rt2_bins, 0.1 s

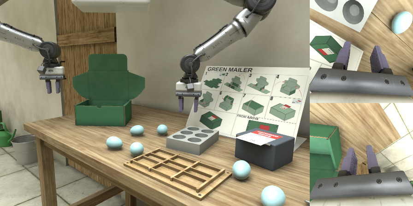R -5 -272 160, 0 0 -100, 14 -99 0, 24. L 154 298 104, -1 1 -100, -36 -93 0, 45. Base. Camera 1044 97 291, -98 7 -18, 7 100 0

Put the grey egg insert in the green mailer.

0 128 128 128 128 128 128 191 128 128 128 128 128 128 132 131 131 123
